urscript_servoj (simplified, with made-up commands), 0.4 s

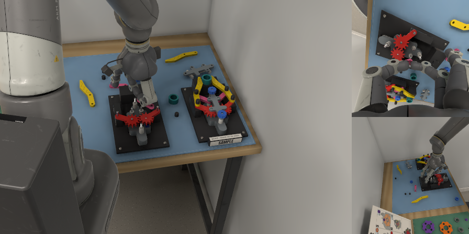R joints -19 20 -33 129 8 40 -78, 458 -81 896, 1 -1 -100, 77 64 0, 0, tips 0 -14 157, 30 94 176, 0 9 159, -30 96 176. Torso joints 734. Base. Camera -352 -259 1658, 70 6 -71, 14 -99 5
servoj([-0.3321, 0.3510, -0.5818, 2.2531, 0.1445, 0.7025, -1.3655])
rq_move(255)
set_thumb([0.000, -0.014, 0.157])
set_index([0.030, 0.094, 0.176])
set_middle([0.000, 0.009, 0.159])
set_ring([-0.030, 0.096, 0.176])
set_torso([0.734])
set_base([0.000, 0.000, 0.0000])

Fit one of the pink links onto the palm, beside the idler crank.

servoj([-0.3746, 0.3630, -0.4510, 2.2769, 0.1426, 0.6244, -1.4720])
set_thumb([0.000, -0.008, 0.154])
set_middle([0.000, -0.002, 0.153])
set_ring([-0.030, 0.097, 0.176])
set_base([0.000, 0.000, -0.0001])
